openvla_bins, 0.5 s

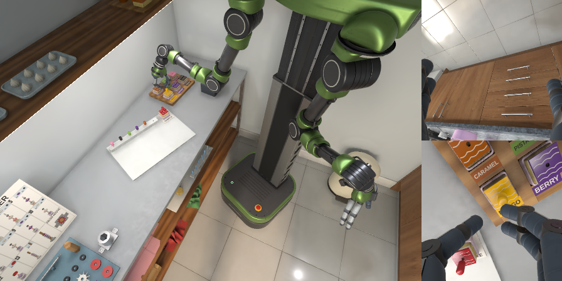R -298 -343 1486, 6 55 84, 86 -46 24, 20, tips 0 -19 146, 12 18 147, -12 18 147. L 557 281 896, 11 87 48, 84 -34 42, 126, tips 0 75 145, 12 -74 147, -12 -74 147. Base. Camera 1119, -3 -59 -81

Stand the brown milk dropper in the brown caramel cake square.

91 197 75 123 125 131 41 128 128 128 128 128 128 128 128 128 128 128 128 128 128 128 255 128 128 128 128 128 128 128 128 128 128 128 128
